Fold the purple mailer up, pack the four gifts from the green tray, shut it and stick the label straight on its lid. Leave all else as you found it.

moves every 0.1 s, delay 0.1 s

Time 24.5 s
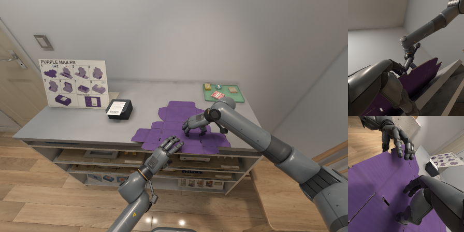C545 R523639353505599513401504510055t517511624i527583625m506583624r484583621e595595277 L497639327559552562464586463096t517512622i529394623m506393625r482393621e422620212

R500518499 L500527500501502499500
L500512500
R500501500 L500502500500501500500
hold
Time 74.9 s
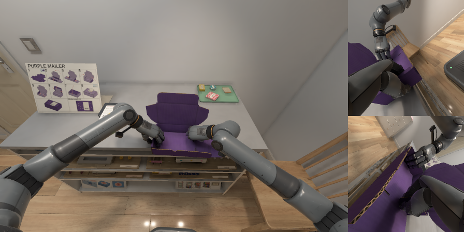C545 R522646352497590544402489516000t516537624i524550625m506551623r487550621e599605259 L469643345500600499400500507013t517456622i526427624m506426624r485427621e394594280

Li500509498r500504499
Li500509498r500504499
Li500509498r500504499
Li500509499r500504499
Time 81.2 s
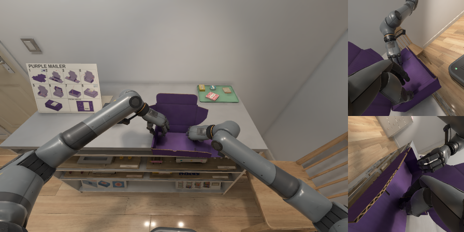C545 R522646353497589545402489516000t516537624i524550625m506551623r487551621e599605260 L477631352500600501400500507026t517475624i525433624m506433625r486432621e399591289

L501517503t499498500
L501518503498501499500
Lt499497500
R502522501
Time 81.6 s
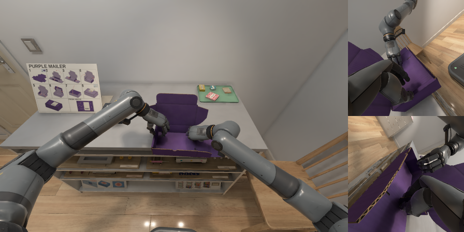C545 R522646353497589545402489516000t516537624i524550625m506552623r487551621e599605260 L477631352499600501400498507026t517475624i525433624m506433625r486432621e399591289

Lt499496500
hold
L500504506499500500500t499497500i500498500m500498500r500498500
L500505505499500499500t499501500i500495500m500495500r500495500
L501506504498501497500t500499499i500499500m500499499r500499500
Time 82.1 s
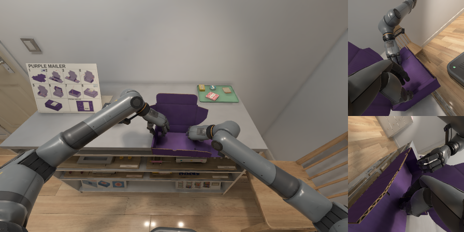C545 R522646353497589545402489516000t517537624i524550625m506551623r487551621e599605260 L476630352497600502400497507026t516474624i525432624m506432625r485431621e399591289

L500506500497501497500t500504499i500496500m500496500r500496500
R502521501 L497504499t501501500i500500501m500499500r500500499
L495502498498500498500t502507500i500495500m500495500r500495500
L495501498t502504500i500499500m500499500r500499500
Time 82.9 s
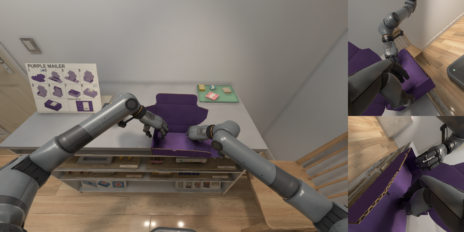C545 R522646352497590544402489516000t517537624i524550625m506552623r487551621e599605259 L474633349502600499400502507043t517483623i526424625m506424625r485423621e396592286

L501532502
L501532503
L501523503
hold
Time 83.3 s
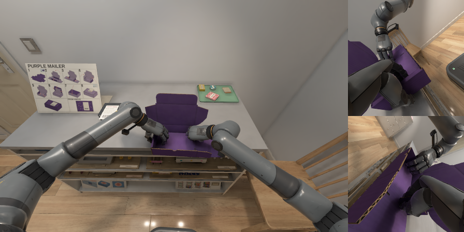C545 R522646352497590544402489516000t517537624i524550625m506551623r487551621e599605259 L474645349502600498400502507043t517484623i526424625m506424625r485423621e398596284

L500504503
R503521501
hold
R503521501497500498500
hold
L500506504500500501500
L500509504501500502500
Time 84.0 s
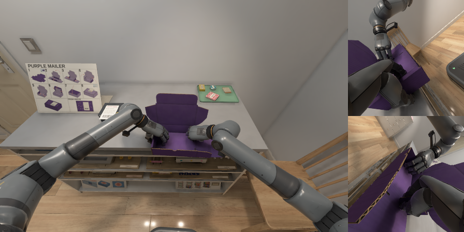C545 R522646352497590544402489516000t517537624i524550625m506552623r487551621e599605259 L474646349502600499400502508043t517484623i526424625m506423624r485423621e399596283

L500512504
L499514504
R502522501 L498516505m500498501
L498517505
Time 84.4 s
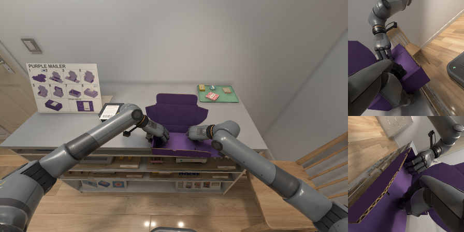C545 R522646353497590544402489516000t517537624i524550625m506552623r487551621e599605260 L475646349502600500400502508042t517484623i526425624m506425624r485423621e399597284

Li500498501
hold
Lm500497501
Li500497501
R502521501t502518493i499489496m500498499r500497499 L498517504m500496502
R503517499496499498500t500504499i500498499m500499500r500499500 L498518504
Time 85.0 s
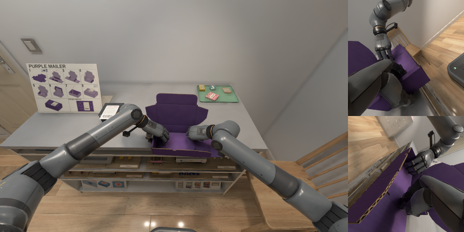C545 R522646353497589545402489516000t517537624i524550625m506552623r487551621e599605260 L475647350503600500400503508042t517484623i526425624m506425624r485423621e399597284

R504513498495498498500t500499500i500501500m500501500r500501500 Lm500496502
R503509497495497498500t500499500i500503500m500502500r500501500 L498519504i500496502m500495502
R503504497496497498500t501502500i500502501m500500499r500499500 L498518504t500499501
R504497499497496499500t501502499m500501500r500500499
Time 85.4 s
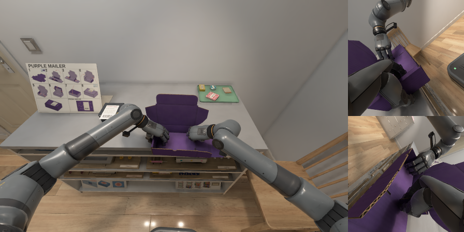C545 R523646351497591542401491514001t516534624i524550625m506552623r487552621e600604260 L475646349503600499400503508042t517484623i526425624m506425624r485423621e399597284

R505489502498496499500t501500499i500505500m500503500r500503500 L499518504m500495502
R505483504499496500500t501493499i501512500m500510501r499511499 L499518504i500496501m500495502
R504480504499496501500t501497500i501508500m500504501r499509500
R504473503t500494500i501509499m500508501r499509499 Lt500500499i500495501m500494502
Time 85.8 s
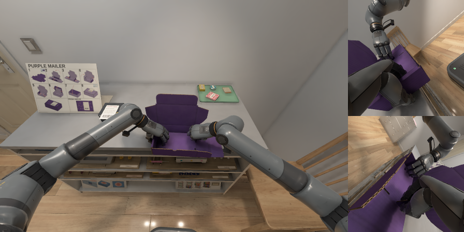C545 R524641350496592540401492508006t517533623i524556625m506557623r487556621e602600262 L475646349503600499400503508042t517483624i526425625m506424624r485423621e399597284

R504470499498500503500t500491500i501510499m500511501r499509500 L499517504
R504476491495503509500t500486500i501514500m500513501r499512500
R504486482493505513500t500484500i502517500m500514500r499516500
R505491478492506516500t500483500i502517500m500515500r499513500 Li500495501m500494502
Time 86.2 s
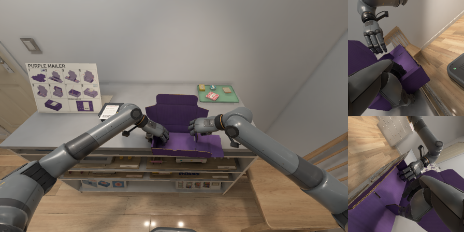C545 R526629347490592537401486509030t517522623i526569625m506569624r485569621e607596260 L475646349503600499400503509042t517483623i526424625m506424624r485423621e399597283

R506493477492506517500t500482500i502518500m500517501r498517500 Lm500493502
R505493477492506517500t500489500i501512500m500515500r499513500 Li501494501
R505493476492506516500m500509500
R505493476491506516500e502503463
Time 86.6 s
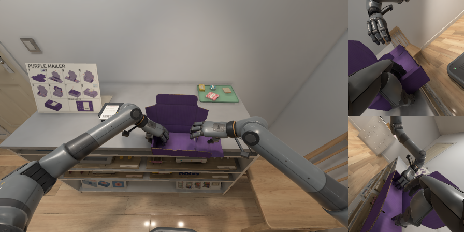C545 R527624335471591529408465520071t517502624i528591625m506589625r484589621e611596246 L474646349503600499400503509042t517483623i526424625m506424624r485423621e399597284

R505496478492505516500
R503504482493505514500
R500515487494504511500
R497533495496502506500 Lm500493503
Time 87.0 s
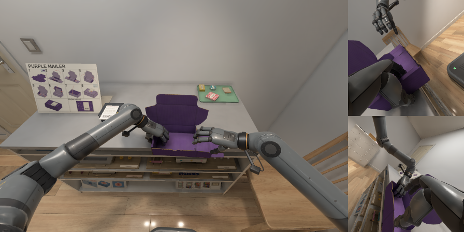C545 R528621324453585523420448531074t517501624i528592625m506592625r483592621e611598231 L474647349503600499400503509043t517483623i526424625m506424624r485423621e399597284

R495543504
R499535517 Li501494501
R502521528
R501509534
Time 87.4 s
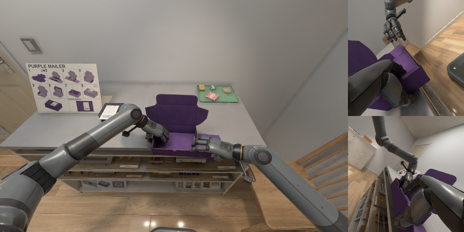C545 R526635324449583521424445535074t517501624i528592625m506592625r483592621e606603229 L475646349503600499400503509043t517483623i526424625m506424624r485423621e399597284

R496504535 Lm500492503
R488502533500499501500
R480501528500497503500 Lm500492502
R474501518501493505500
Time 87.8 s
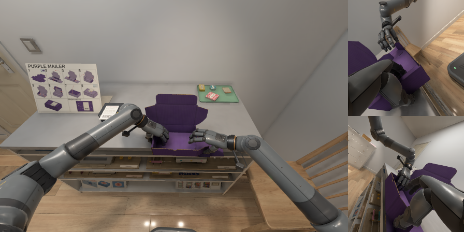C545 R524637336448583521424444534076t517500623i528592625m506592625r483592621e602607241 L474646349503600500400503508043t517483623i526423625m506424625r485423621e399597283

R471501509502490507500
R470501498502488508500 L499518501
R473501491502487508500t500502500
R481501487501489507500t500503500
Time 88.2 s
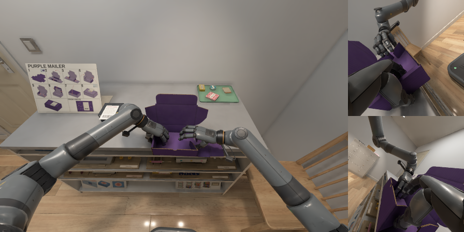C545 R512636339438577515426437522076t517500623i528592625m506592625r483592621e595611250 L474646349503600500400503508044t517483623i526422625m506423625r485423621e399597283

R487501487500492505500
R493502492500496503500 Li500496500
R499501499
R508497508499502501500t503501501 Li500497500
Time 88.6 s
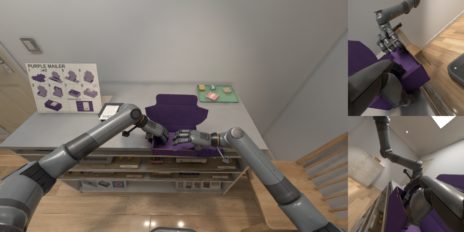C545 R506635333431572509429431511074t515502623i528592625m506592625r483592621e592614250 L474647349504600500400504508044t517483623i526422625m506423624r485423621e399597283

R517491515499505501500 L499517502i500497501m500493503
R527484519500507502500 Lm500494503
R534482518500509503500t502500500e513493492 Lt500500501i500498501
R539486509501509504500t500499500
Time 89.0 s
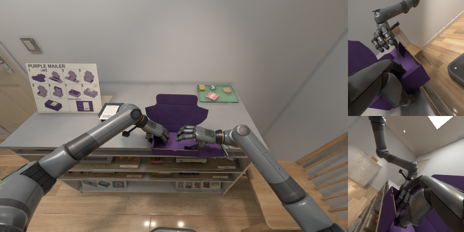C545 R512631337431571513431430515073t517502624i528592625m506592625r483592621e594613250 L475647349504600500400504508044t517483623i526422624m506423624r485423621e399597283

R541497499503507504500
R540515489504504504500 Li500498501
R540529484505502505500
R540536482505501505500
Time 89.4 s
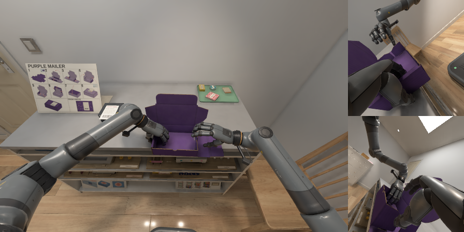C545 R529628337429566523436425519074t517501624i528592625m506592625r483592621e597612240 L474646349503600500400503508044t517483624i526423625m506423624r485423621e399597283

R539537481505501505500 Lt499500499
R539537481505501504500 Li500498501
R539538481505501504500e496503488 Li500499501
R540542481505501504500t499484499e497502494
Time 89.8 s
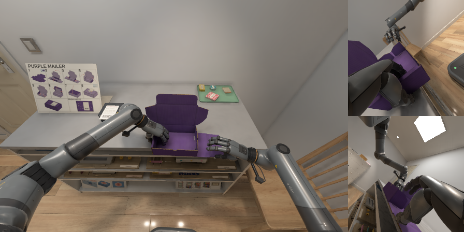C545 R545641328425558530443419513060t518515624i528592625m506592625r483592621e594615230 L475646350503600500400503508043t517483623i526423625m506423625r485423621e399597284

R540537482506501504500t499493499
R539536481505501504500t500498500 Lt501500501
R533532483504500504500
R519519492t500501500
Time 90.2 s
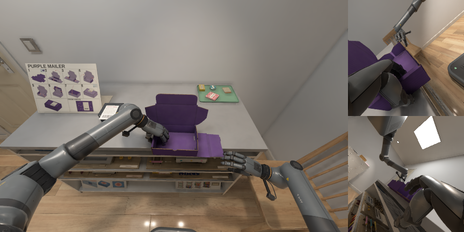C545 R562656318422551537448415507075t517500624i528592625m506592625r483592621e592615228 L474646349504600500400504508043t516483623i526423625m506423625r485423621e399597283

Li500499500
R499503503500500499500
hold
R500502503 Lt500500499
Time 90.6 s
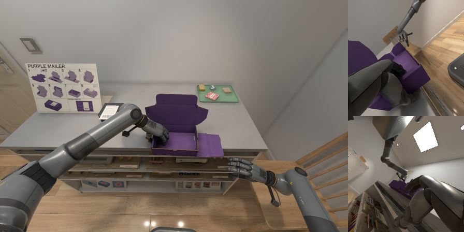C545 R567660315421548538449414505074t517501624i528592625m506592625r483592621e592616230 L475646349503600500400503508043t517483624i526423625m506423625r485423621e399597283

hold
hold
R500502504
R500503506 Li500500501
hold
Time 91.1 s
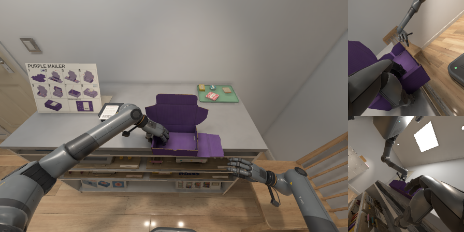C545 R567661316421549538449414504074t517501624i528592625m506592625r483592621e592616230 L475646349504600500400503508043t517483623i526423625m506423624r485423621e399597283

hold
hold
R496517512500499501500
R490531521501499502500
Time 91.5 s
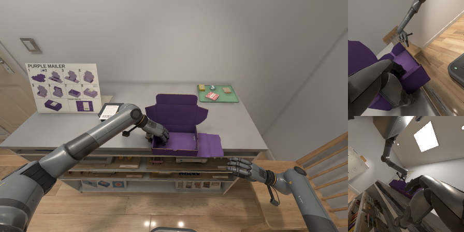C545 R567661317421549538449414504074t517501624i528592625m506592625r483592621e592616231 L475646349504600500400504508043t517483623i526423625m506423625r485423621e399597283

R482527523501499502500
R477515519500499500500
R478502514499500497500
R484493511498500494500
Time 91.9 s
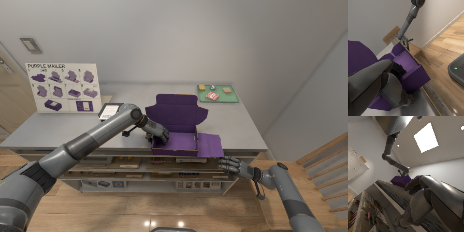C545 R559670324420546538451413502074t517501624i528592625m506592625r483592621e587618244 L475646349504600500400504508043t517483623i526423625m506423625r485423621e399597283

R495481506496501490500e514495473
R505471503494501485500e524488466
R507467501494501483500 Li500500499
R505468501494502483500 Li500500499
